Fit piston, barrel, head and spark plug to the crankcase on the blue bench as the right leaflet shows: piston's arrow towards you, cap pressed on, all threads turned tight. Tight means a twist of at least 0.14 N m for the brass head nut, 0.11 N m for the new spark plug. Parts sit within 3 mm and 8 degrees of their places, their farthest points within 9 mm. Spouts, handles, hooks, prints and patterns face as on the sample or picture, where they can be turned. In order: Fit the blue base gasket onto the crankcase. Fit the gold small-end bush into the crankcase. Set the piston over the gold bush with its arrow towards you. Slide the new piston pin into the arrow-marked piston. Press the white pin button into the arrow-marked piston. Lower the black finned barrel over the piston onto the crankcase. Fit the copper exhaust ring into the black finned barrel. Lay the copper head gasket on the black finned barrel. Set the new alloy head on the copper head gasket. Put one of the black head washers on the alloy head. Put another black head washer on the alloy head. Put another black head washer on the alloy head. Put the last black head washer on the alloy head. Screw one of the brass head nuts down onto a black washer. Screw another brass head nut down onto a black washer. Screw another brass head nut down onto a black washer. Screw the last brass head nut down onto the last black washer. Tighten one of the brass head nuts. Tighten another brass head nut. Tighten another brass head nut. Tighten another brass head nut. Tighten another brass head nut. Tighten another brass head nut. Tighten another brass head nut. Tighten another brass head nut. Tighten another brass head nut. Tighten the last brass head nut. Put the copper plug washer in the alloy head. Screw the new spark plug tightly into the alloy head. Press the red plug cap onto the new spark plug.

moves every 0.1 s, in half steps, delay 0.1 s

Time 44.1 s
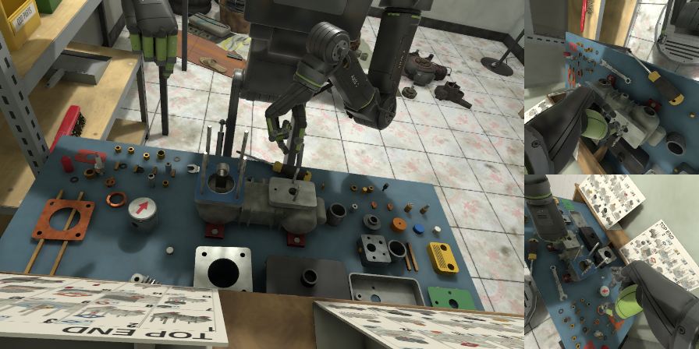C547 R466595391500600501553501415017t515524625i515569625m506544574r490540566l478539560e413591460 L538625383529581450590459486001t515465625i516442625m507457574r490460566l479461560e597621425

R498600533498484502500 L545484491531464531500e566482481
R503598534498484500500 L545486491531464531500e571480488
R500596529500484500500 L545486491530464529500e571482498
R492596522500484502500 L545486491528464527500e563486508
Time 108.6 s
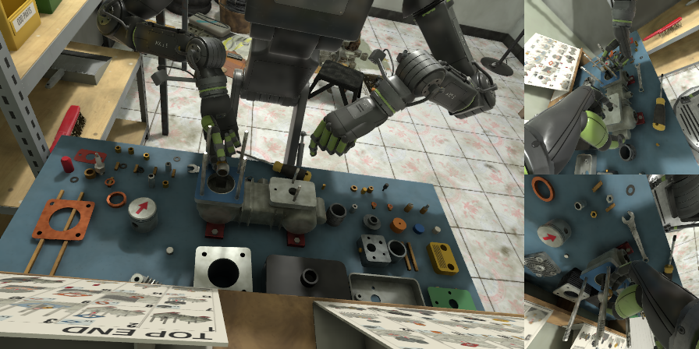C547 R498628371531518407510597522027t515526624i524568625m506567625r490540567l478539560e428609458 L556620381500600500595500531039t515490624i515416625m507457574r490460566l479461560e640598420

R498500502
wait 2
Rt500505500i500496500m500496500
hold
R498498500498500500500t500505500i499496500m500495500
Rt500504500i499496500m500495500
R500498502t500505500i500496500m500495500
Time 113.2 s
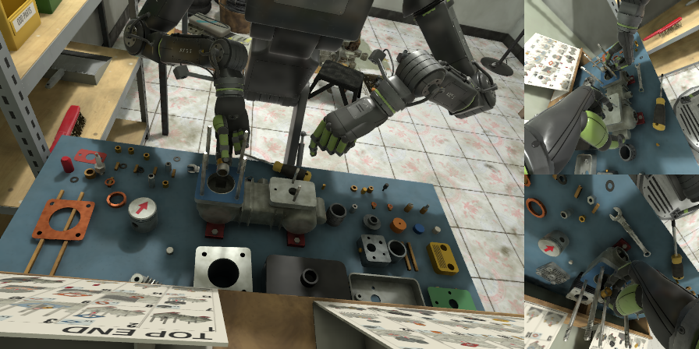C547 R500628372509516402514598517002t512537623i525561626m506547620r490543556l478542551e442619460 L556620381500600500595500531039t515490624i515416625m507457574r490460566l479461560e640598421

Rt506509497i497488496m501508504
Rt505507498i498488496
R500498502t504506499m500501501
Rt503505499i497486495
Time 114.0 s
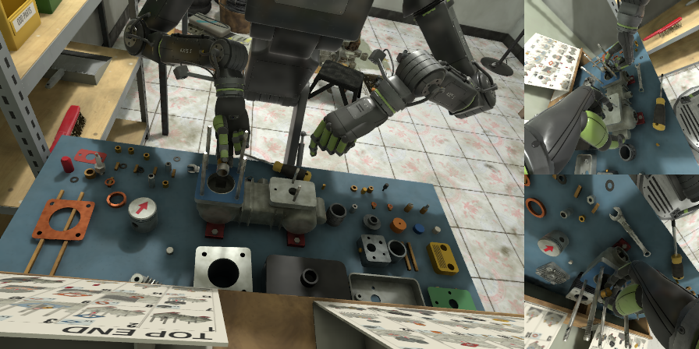C547 R500629372509516402515597517010t515533624i524561626m506555624r490543556l478542551e442619460 L556620381500600500595500531039t515490624i515416625m507457574r490460566l479461560e640598421

R501500504490504480500i499494498r500500501
R501500506486504470500
R501502506483506467500t501505499r500500501l501500501
R501500504489504478500
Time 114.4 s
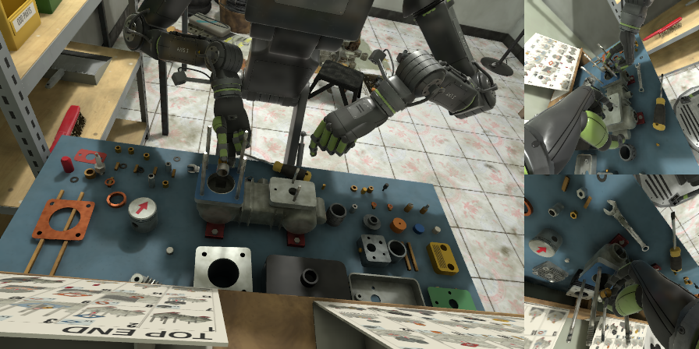C547 R500628372508506401532594509011t516532624i523560625m506556624r490543557l478542552e439618469 L556620381500600500595500531039t515490624i515416625m507457574r490460566l479461560e640598421

hold
hold
hold
R502500500498502500500
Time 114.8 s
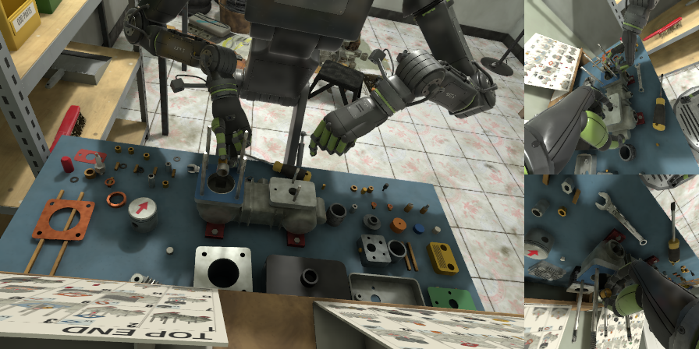C547 R500628373507503400539592506011t515532624i523560625m506556624r490542558l479542553e439617470 L556620381500600500595500531039t515490624i515416625m507457574r490460566l479461560e640598421

hold
R502500502498502500500
R502500500498502500500
hold
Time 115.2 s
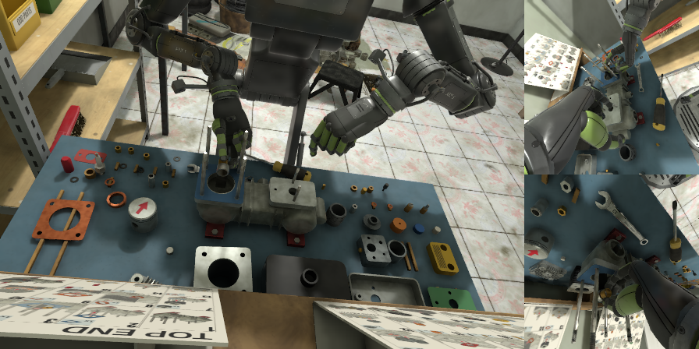C547 R501629372506502400538592504011t515532624i523560625m506556624r490542558l479542553e441618471 L556620381500600500595500531039t515490624i515416625m507457574r490460566l479461560e640598421

hold
hold
R500496502500502500500
hold
R500496500500502500500
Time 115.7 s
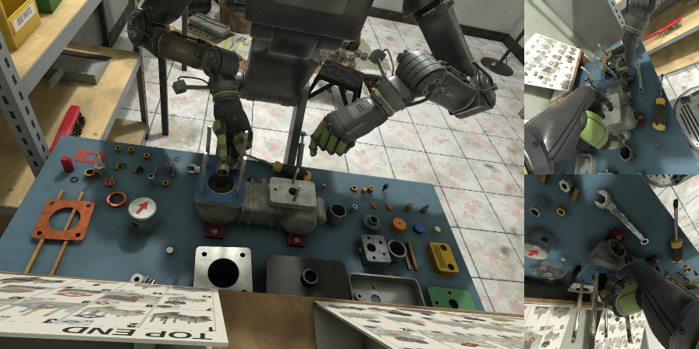C547 R501629372505502400538592503011t515532624i523560625m506556624r490542558l479542553e441619471 L556620381500600500595500531039t515490624i515416625m507457574r490460566l479461560e640598421

R500498500500504500500
R500498498
hold
R500498500
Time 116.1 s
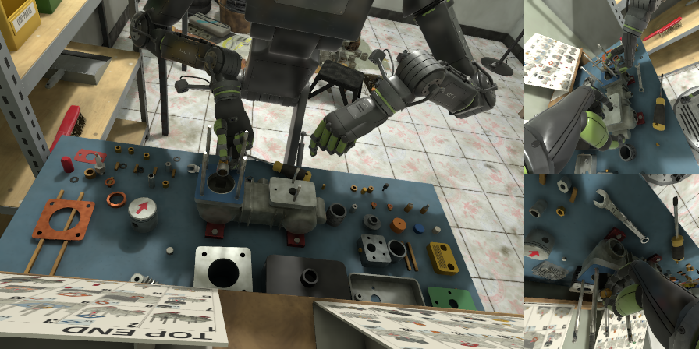C547 R501629372503502400539592503011t515532624i523560625m506556624r490542558l479542553e443620471 L556620381500600500595500531039t515490624i515416625m507457574r490460566l479461560e640598421

hold
hold
R500498500
R500498498
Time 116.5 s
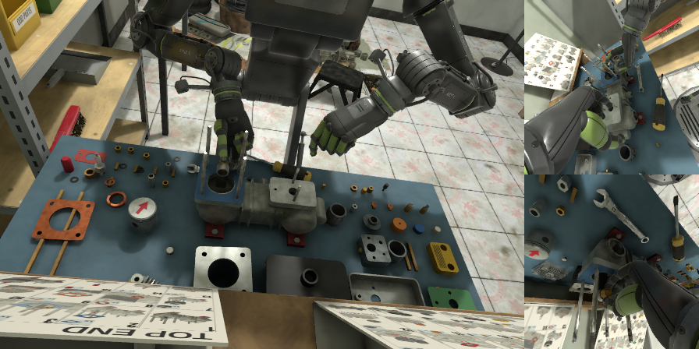C547 R501629372503502400539592503011t515532624i523560625m506556624r490542558l479542553e443620471 L556620381500600500595500531039t515490624i515416625m507457574r490460566l479461560e640598421

hold
hold
hold
R498498500
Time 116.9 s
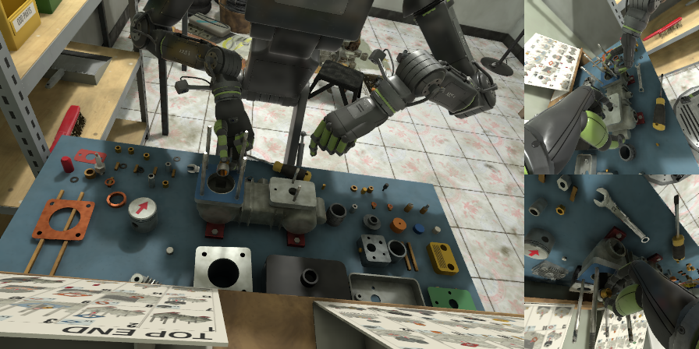C547 R501629371503502400539592503011t515532624i523560625m506556624r490542558l479542553e443620470 L556620381500600500595500531039t515490624i515416625m507457574r490460566l479461560e640598421

Rt501506499i499494498m500499500
R498498502t502507498i499493497r500500499l500500499
R499498504t502509497i499492497m500498499
R499498506t502507498i499493498m500499499r500501498
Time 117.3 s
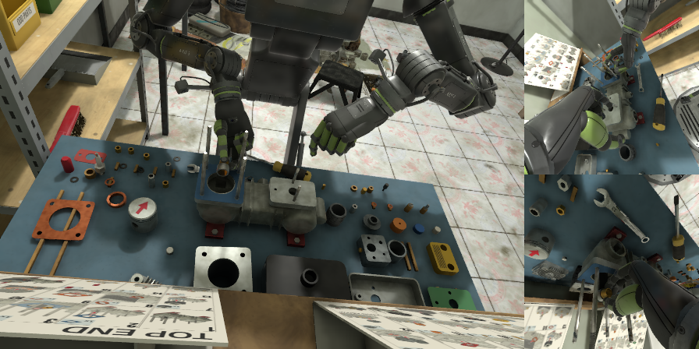C547 R501629371503502400539592503010t514533624i523560625m506555624r490542558l478542552e443620471 L556620381500600500595500531039t515490624i515416625m507457574r490460566l479461560e640598421

R499498506t502504499i499494498m500501500r500500499
hold
Ri499494498r500500501l500500501
Rr500500501
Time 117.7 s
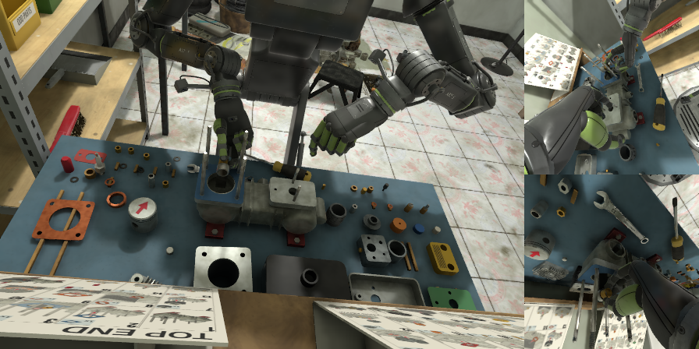C547 R500628372503502400539592503011t515532624i524560625m506555624r490542556l478542552e442619471 L556620381500600500595500531039t515490624i515416625m507457574r490460566l479461560e640598421

hold
R502498508
R500498531e502496532
R494498552e492486554
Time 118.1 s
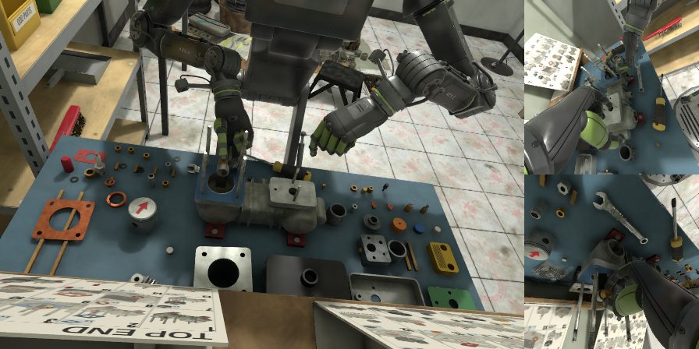C547 R501629375503502400539592503011t515532624i524560625m506555624r490542557l478542552e442619474 L556620380500600500595500531039t515490624i515416625m507457574r490460566l479461560e640597421

R463502548500502498500e462464554
R429506530503506493500e435444543
R412506511509514484500e436442527
R414504501516522477500e450452516
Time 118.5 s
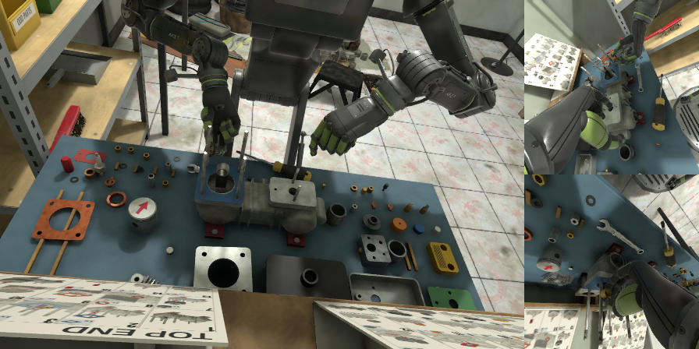C547 R487630382498505400544590504011t515532624i524560625m506555624r490542557l478542552e431609483 L556620381500600500595500531039t515490624i515416625m507457574r490460566l479461560e640598421

R430506497520528469500
R446506496524532465500
R454508493525534462500
R457510490523534463500
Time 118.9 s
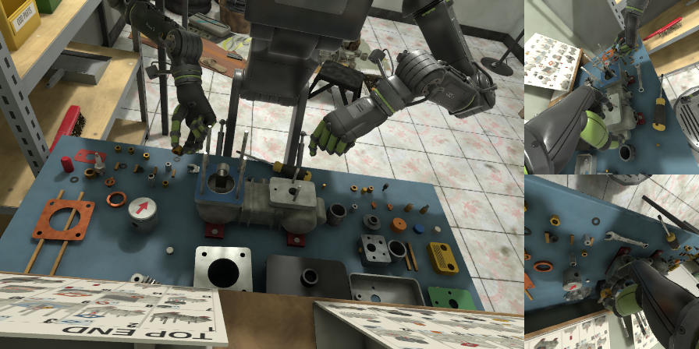C547 R475632381482523404564577506011t515532624i524560625m506555624r490542557l478542552e426604484 L556620381500600500595500531039t515490624i515416625m507457574r490460566l479461560e640598420

R457512490523534463500e500504492
R457512490523534463500
R457510490523534463500
R457510490526534464500
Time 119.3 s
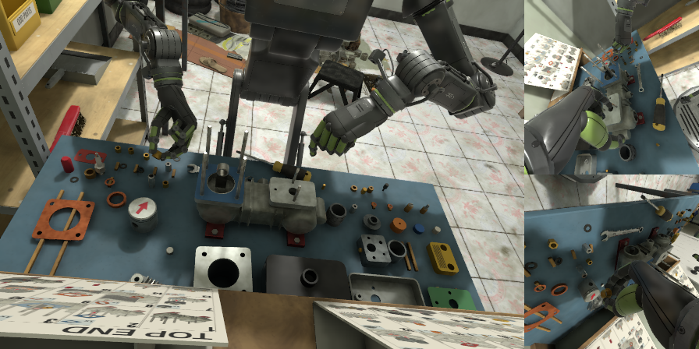C547 R465636379469547417584555499011t515532624i524560625m506555624r490542557l478542552e426604482 L556620381500600500595500531039t515490624i515416625m507457574r490460566l479461560e640598420

R457512490525534462500
R459512488523534463500
R463512489523532463500e505508483
R467510490523532463500
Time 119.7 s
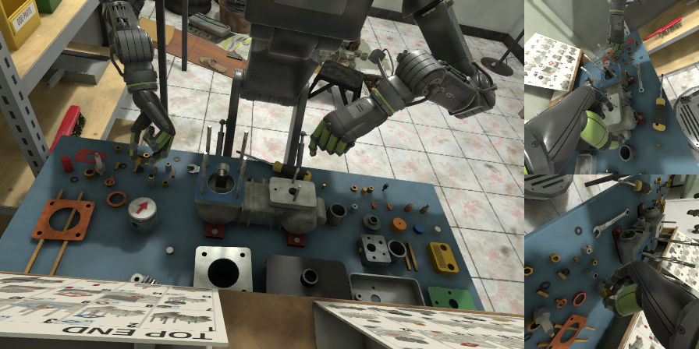C547 R455640376468573440595528483011t515532624i524560625m506555624r490542557l478542552e425604477 L556620381500600500595500531039t515490624i515416625m507457574r490460566l479461560e640598420

R475510489524534465500
R483512487524534465500
R491512487523534463500
R498512490523532463500
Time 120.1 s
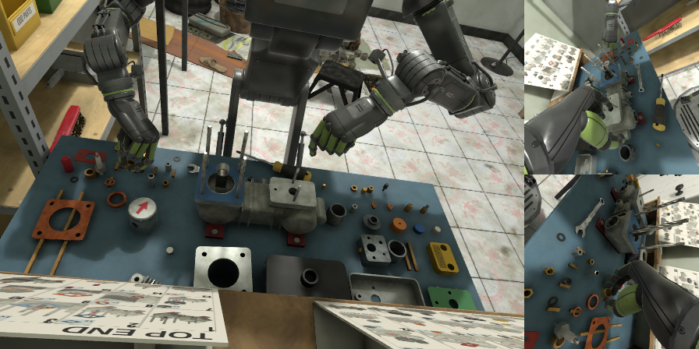C547 R451644374479590463592506462011t515532624i524560625m506555624r490542557l478542552e426607472 L556620381500600500595500531039t515490624i515416625m507457574r490460566l479461560e640598421

R502512489522530465500
R504514491520530469500
R505526493517524474500
R503536495514518479500
